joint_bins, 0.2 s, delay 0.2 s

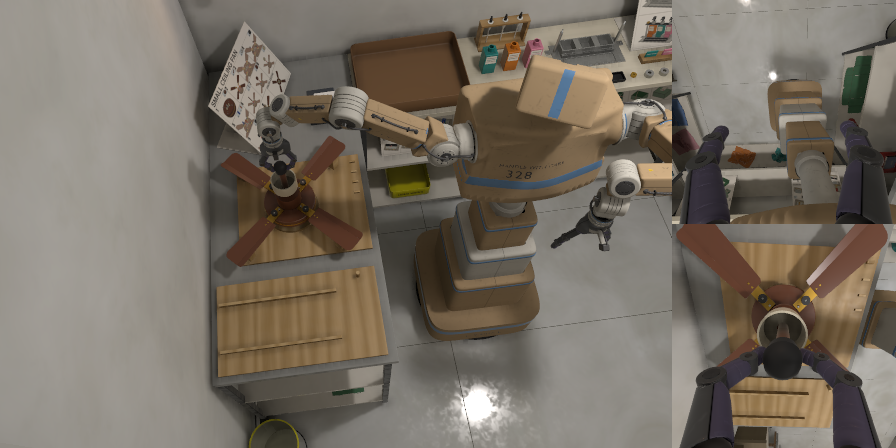R joints 14 126 -124 67 26 57 2, -106 -758 284, 0 0 -100, -1 100 0, 31, tips 0 -26 145, 0 22 145. L joints 113 9 -88 118 -84 22 -70, 282 91 291, 0 0 -100, 0 -100 0, 126, tips 0 75 146, 0 -74 147. Torso joints 594. Base. Camera 880 -588 1754, -46 -1 -89, 11 99 -7

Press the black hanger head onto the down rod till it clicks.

127 131 129 128 128 131 128 115 128 122 129 128 136 129 128 129 128 128 128 128 128 255 128 128 128 128 128 128 128 128 128 128
